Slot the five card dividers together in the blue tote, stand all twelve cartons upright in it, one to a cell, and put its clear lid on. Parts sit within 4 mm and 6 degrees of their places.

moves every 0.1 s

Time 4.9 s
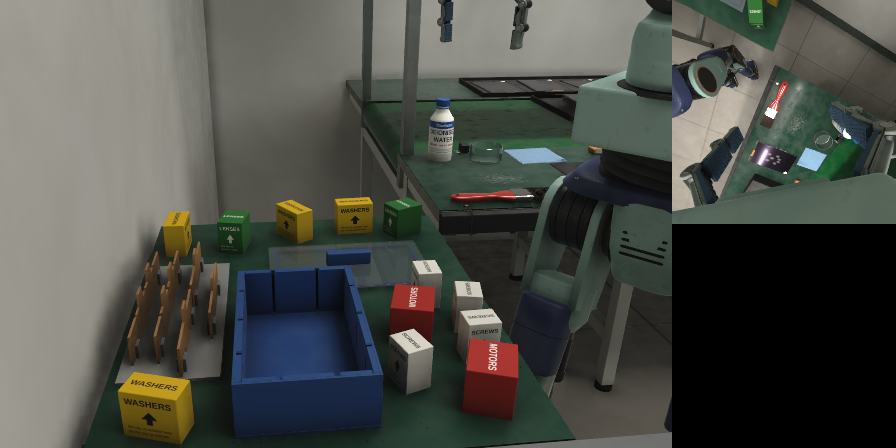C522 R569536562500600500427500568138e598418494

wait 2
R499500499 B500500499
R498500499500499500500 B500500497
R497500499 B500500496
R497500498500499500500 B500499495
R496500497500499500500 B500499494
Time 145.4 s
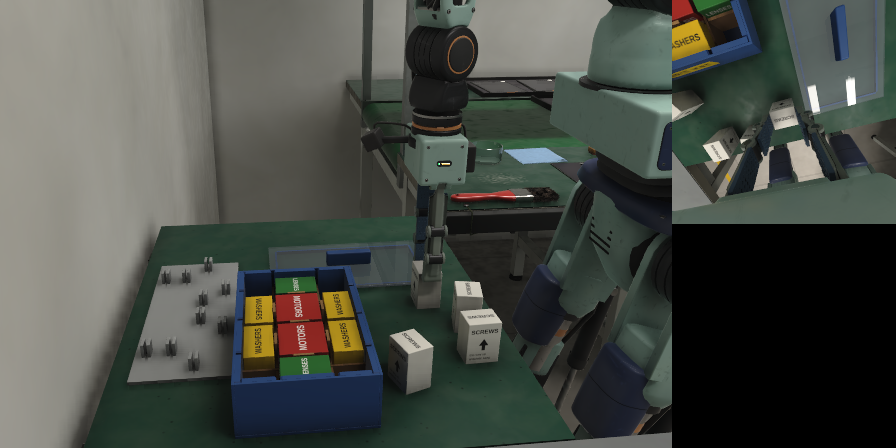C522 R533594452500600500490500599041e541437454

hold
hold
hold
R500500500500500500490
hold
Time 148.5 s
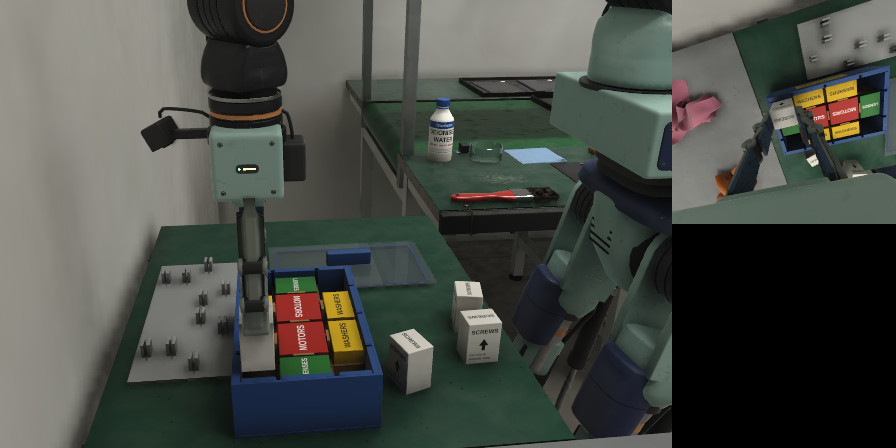C522 R481576390500600500489500599040e534453436

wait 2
R500501500
R500502500
R500503500
R500504500
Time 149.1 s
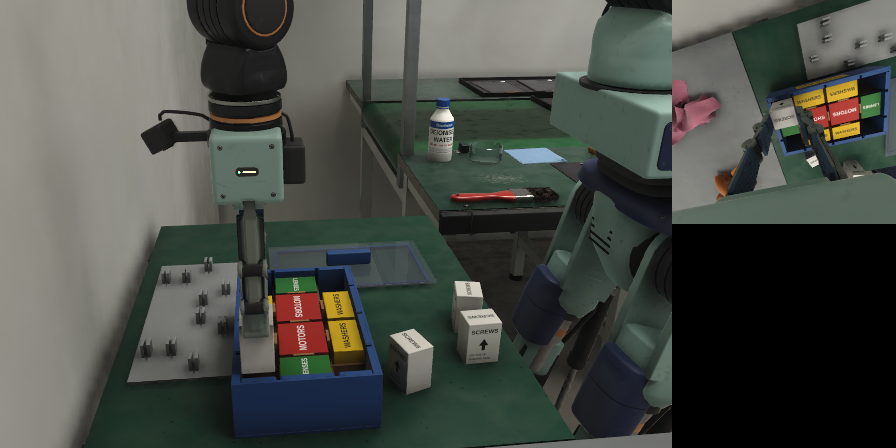C522 R481577390500600500489500599040e534453436

R499505500
R499506499
R500506499
R500505500
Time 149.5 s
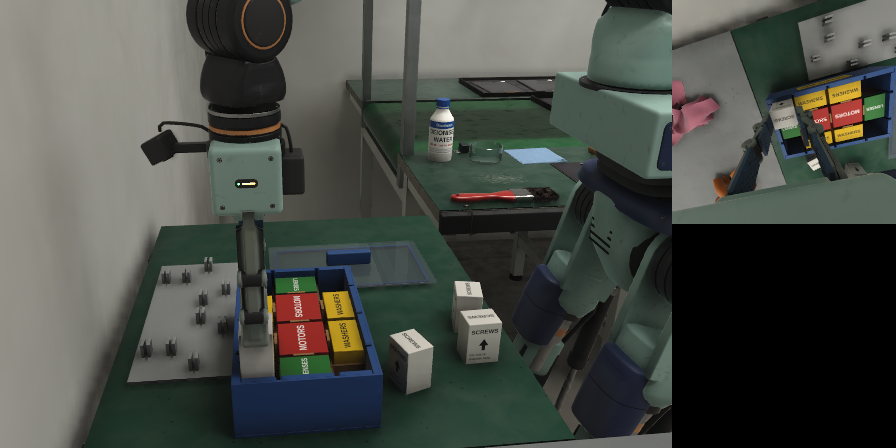C522 R481580390500600500489500599040e533455435

R500505500
R500506500
R500506500
R499505500
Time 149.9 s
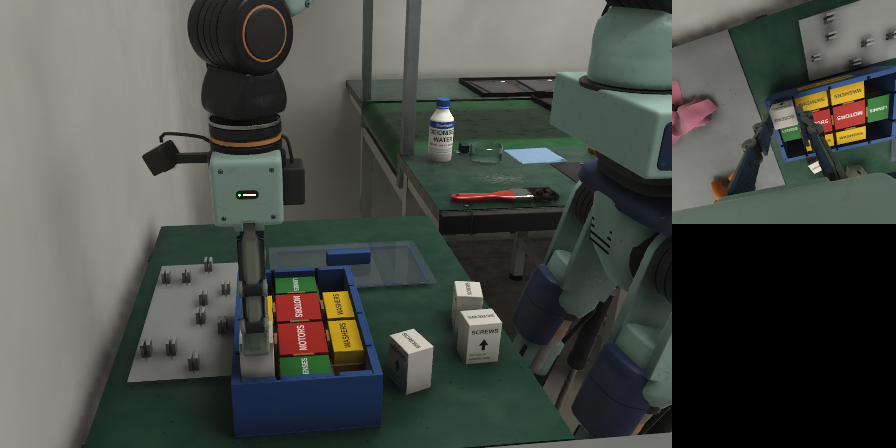C522 R481582390500600501489500599040e532456435

R499505500
R500505499
R500506499
R500506500
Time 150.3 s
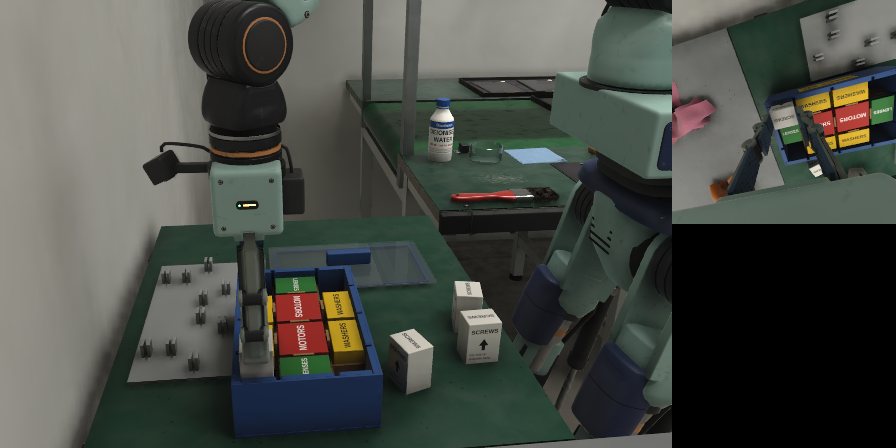C522 R481584390500600500489500599040e532458434

R500506501
R500505501
R500505500
R500505500
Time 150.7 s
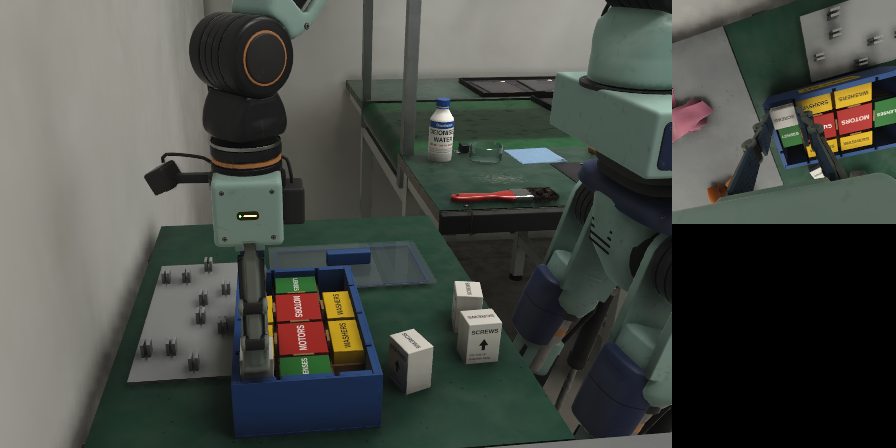C522 R481587390500600500489500599040e531459434

R500506500
R500506500
R500504500
hold
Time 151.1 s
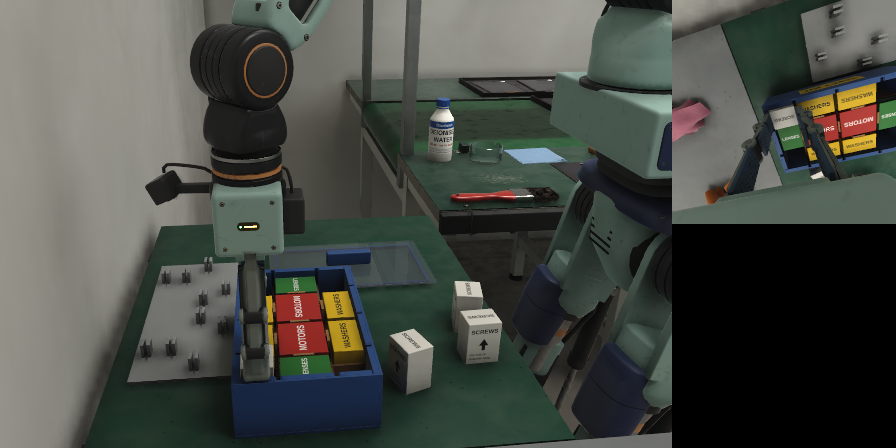C522 R481589390500600500489500599040e530461433

hold
R500500500500500500510
R500500500500500500509
hold
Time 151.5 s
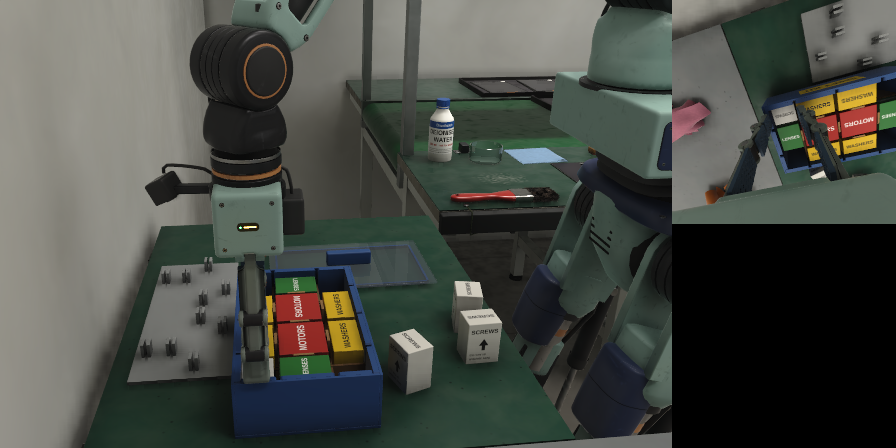C522 R481589390500600500489500599049e530461433

hold
hold
hold
R508490503500499500500
R519480506500498500505
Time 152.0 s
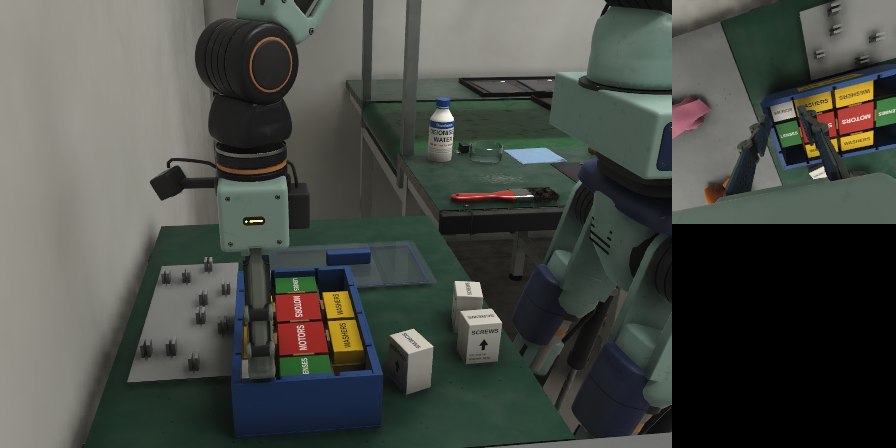C522 R483587391500600500488500599049e531459434

R534482512500493500500
R546492516500488500500
R552499518500485500500
R553500518500485499500
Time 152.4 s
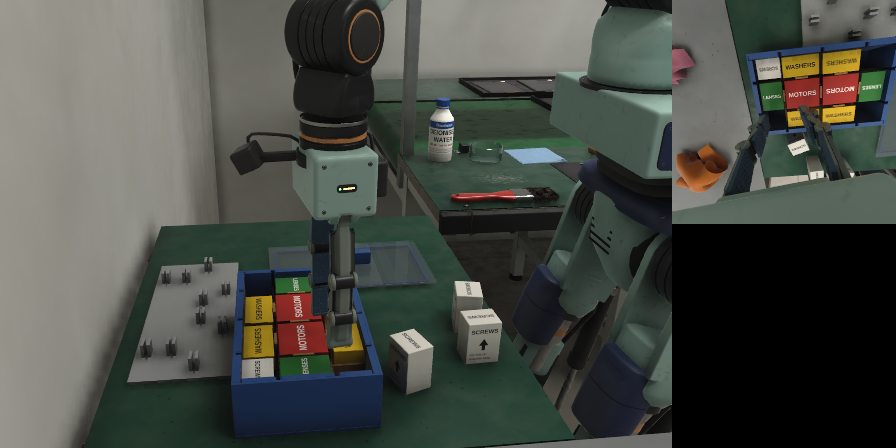C522 R502583398499600500470500595054e539445438

R551501517500486499500
R547503517501487499500
R537508513501492499500
R524512508500497499500
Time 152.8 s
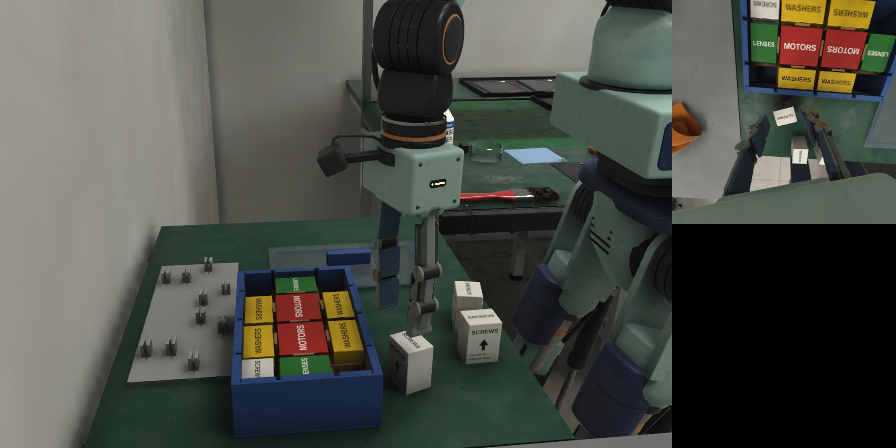C522 R520585405499600500456500590054e546438438

R512512504500499499500
R504509502
hold
hold
